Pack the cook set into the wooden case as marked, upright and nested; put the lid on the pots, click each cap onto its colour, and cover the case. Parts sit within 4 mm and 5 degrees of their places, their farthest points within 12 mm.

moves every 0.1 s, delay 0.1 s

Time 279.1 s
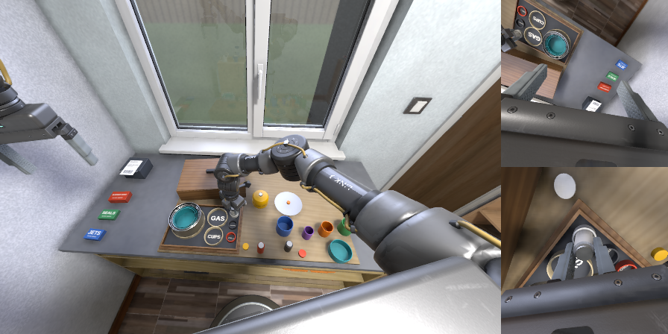C548 R484686348500600500577500436028e533585332 L401573311500600500403500477110e378497253

hold
hold
hold
R501501500
hold
hold
R501501500500500500512
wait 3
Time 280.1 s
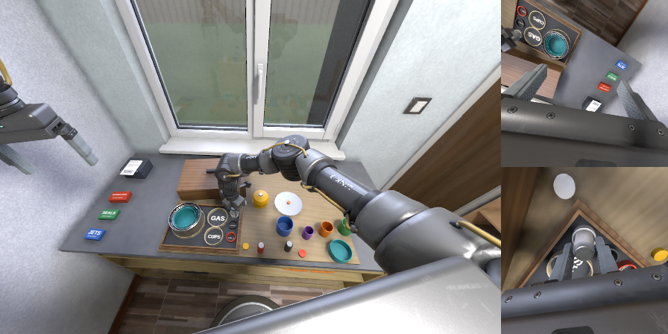C548 R484687348500600500577500436040e534585333 L401573311500600500403500477110e378497253

hold
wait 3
R500494500
R500486500
R500473500
R503465498
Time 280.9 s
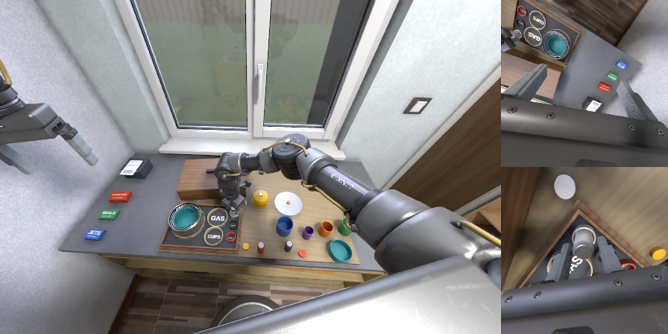C548 R484684348500600500577500436040e534584333 L401573311500600500403500477110e378497253

R521469494e528476514
R539479488499499500491
R553491484
R557498482
R559502482
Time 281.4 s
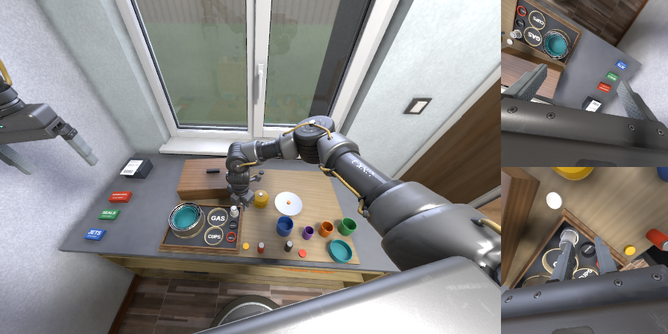C548 R497672344500600500578500437031e551575340 L401573311500600500403500477110e378497253

R558503482500499500500
R557503482e554497499
R557504481
R554505483
R549507485499499500500
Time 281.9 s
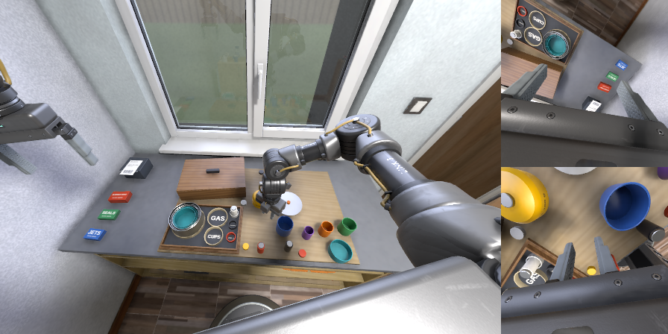C548 R526673336499600501578501438031e579574341 L401573311500600500403500477110e378497253

R536509489
R523510492
R511507496
R503503499500500499500
R499500500
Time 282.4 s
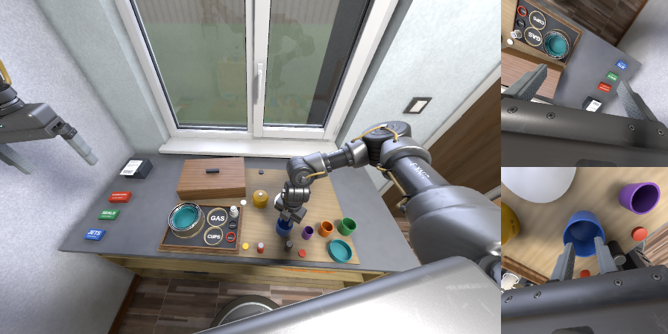C548 R542677331499600500579500438031e594577337 L401573311500600500403500477110e378497253

hold
hold
hold
R500510500
R500520501
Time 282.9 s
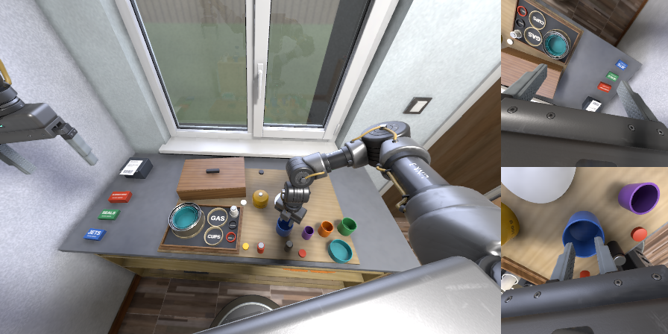C548 R542677331500600500579500438031e594577337 L401573311500600500403500477110e378497253

R500523500
R500517500
R500512500
R500508500500500500512
R500505500
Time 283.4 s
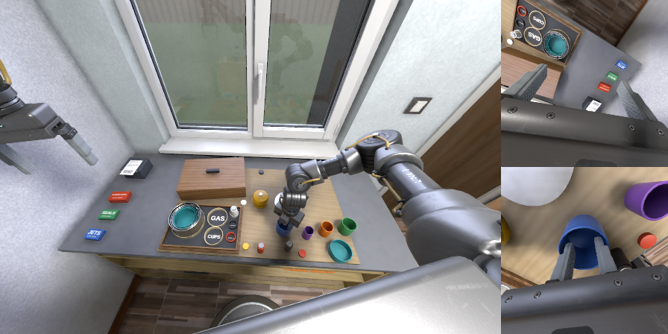C548 R542686331500600500579500438031e593583336 L401573311500600500403500477110e378497253

hold
hold
hold
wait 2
R500496500
R500489500
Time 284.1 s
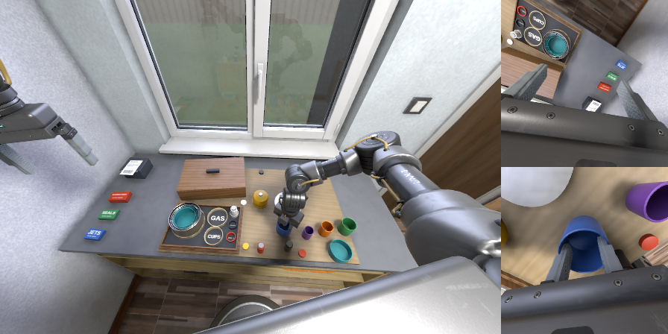C548 R542687331500600499579499438041e593583336 L401573311500600500403500477110e378497253

R498476500e501482504
R492469499e497478506
R475473497e479484509
R458484495e460493511
R447493494e447498511
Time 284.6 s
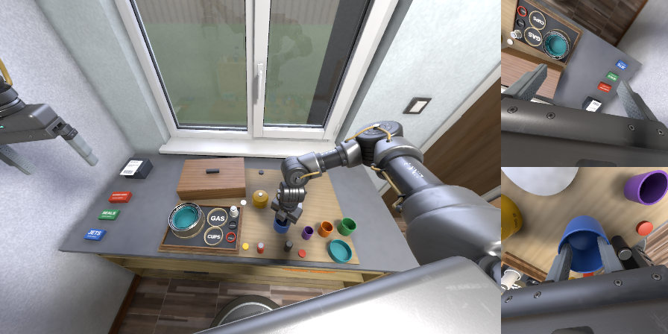C547 R536676330500600500579500438041e590577338 L401573311500600500403500477110e378497253

R444496494
R445498493
R446498493
R446498493
R445497493
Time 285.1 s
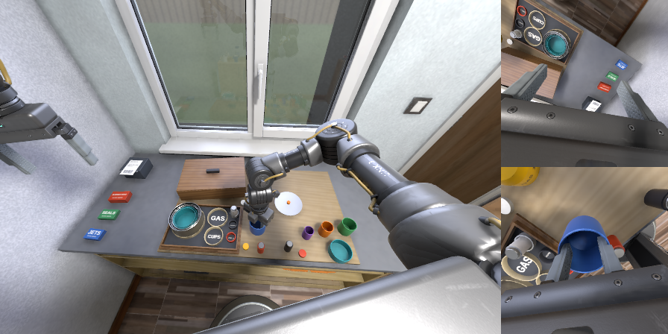C548 R506674326500600500579499438041e558578340 L401573311500600500403500477110e378497253

R446498494
R445498494
R446500494e450498486
R446501493
R450503494
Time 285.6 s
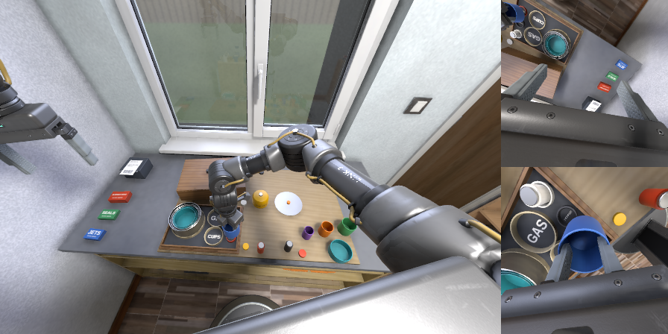C548 R481674323500600499579499438041e537579335 L401573311500600500403500477110e378497253

R454505494
R466508496
R479510498
R491507500
hold
